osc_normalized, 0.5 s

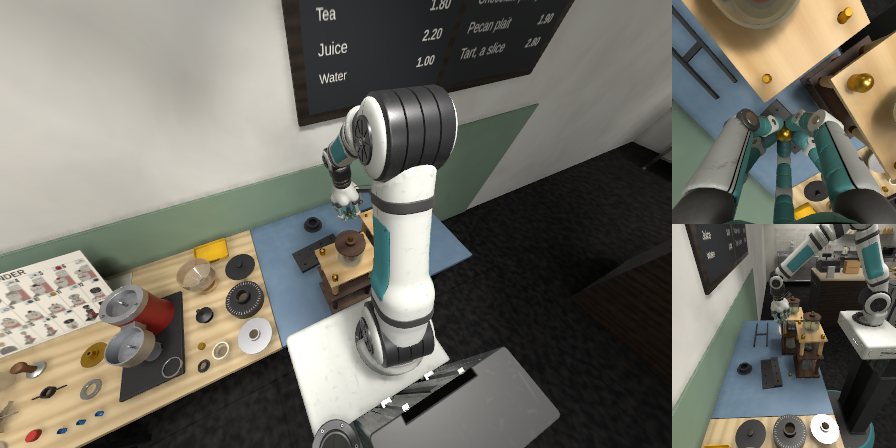R 493 -127 323, -12 -16 -98, 1 99 -16, 15, tips 0 -15 145, 15 -5 145, 9 13 145, -9 12 145, -14 -5 145. Base. Head -25 52. Camera 10 155 972, 56 -26 -79, -42 -91 0

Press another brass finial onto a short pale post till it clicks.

[-0.117, -0.364, 0.130, -0.004, 0.002, 0.013, 1.00, 0.000, -0.017, 0.011, 0.024, -0.012, 0.018, 0.017, 0.012, 0.018, -0.006, 0.017, 0.018, -0.023, -0.006, 0.023, 0.000, 0.000, 0.000, 0.000, 0.000]
